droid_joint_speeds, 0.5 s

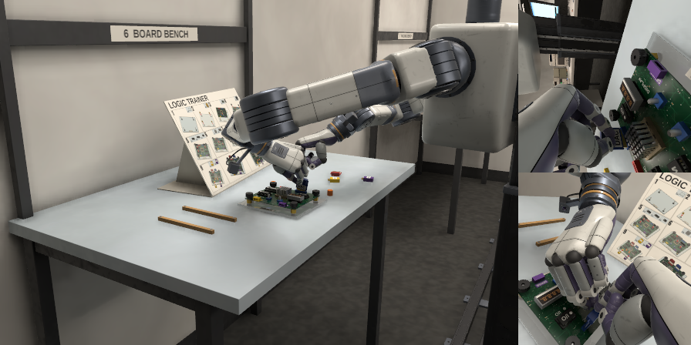R joints 61 15 -89 114 19 -63 79, 425 159 77, 3 36 -93, 84 49 22, 0, tips 21 44 80, 18 47 124, 6 44 74, -10 40 66, -23 39 60. L joints 67 55 -86 93 132 -84 -158, 423 180 61, 6 -67 -74, 99 14 -4, 0, tips 13 -38 123, 19 -47 123, 6 -44 66, -10 -41 59, -21 -40 54. Torso joints 672. Base. Camera -324 1189 433, 64 -72 -27, -75 -66 0

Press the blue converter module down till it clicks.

[0.00, 0.00, 0.00, 0.00, 0.00, 0.00, 0.00, 1.00, 0.000, 0.000, 0.000, 0.000, 0.003, 0.001, 0.000, 0.000, 0.000, 0.000, 0.000, 0.000, 0.000, 0.000, 0.000, 0.00, 0.00, 0.00, 0.00, 0.00, 0.00, 0.00, 0.83, -0.003, 0.051, 0.011, -0.009, -0.052, 0.012, 0.000, 0.001, 0.015, 0.000, 0.003, 0.014, -0.001, 0.002, 0.011, 0.000, 0.000, 0.000, 0.000]
